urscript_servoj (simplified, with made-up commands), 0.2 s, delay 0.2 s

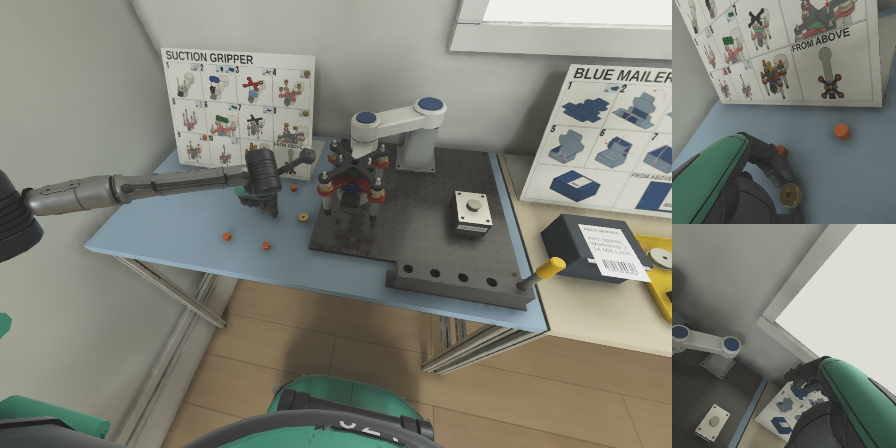R joints 117 45 -53 94 78 -114 42, 478 -213 498, 0 -1 -100, 100 0 0, 96, tips 15 -12 123, 21 106 124, 4 106 125, -13 107 122, -28 104 102. L joints 76 56 -90 108 36 -87 109, 512 275 5, 0 0 -100, -65 -76 0, 30, tips 15 -24 125, 23 -69 126, 6 -69 125, -10 -40 66, -22 -39 60. Torso joints 230. Base. Head 11 45. Camera 139 16 481, 59 14 -80, 19 -98 -3
right: servoj([2.0411, 0.7800, -0.9274, 1.6407, 1.3529, -1.9940, 0.7368])
right: rq_move(0)
right: set_thumb([0.015, -0.012, 0.123])
right: set_index([0.021, 0.106, 0.124])
right: set_middle([0.004, 0.106, 0.125])
right: set_ring([-0.013, 0.107, 0.122])
right: set_little([-0.028, 0.104, 0.102])
left: servoj([1.3253, 0.9775, -1.5707, 1.8875, 0.6340, -1.5241, 1.9000])
left: rq_move(175)
left: set_thumb([0.015, -0.024, 0.125])
left: set_index([0.023, -0.069, 0.126])
left: set_middle([0.006, -0.069, 0.125])
left: set_ring([-0.010, -0.040, 0.066])
left: set_little([-0.022, -0.039, 0.060])
set_torso([0.230])
set_base([0.000, 0.000, 0.0000])
set_head([0.1939, 0.7837])

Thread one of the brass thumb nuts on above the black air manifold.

left: servoj([1.3217, 0.9753, -1.5718, 1.8832, 0.6309, -1.5205, 1.9011])
left: rq_move(212)
left: set_thumb([0.015, -0.031, 0.125])
left: set_index([0.023, -0.060, 0.126])
left: set_middle([0.006, -0.061, 0.125])
left: set_little([-0.021, -0.039, 0.059])
set_base([0.000, 0.000, 0.0001])
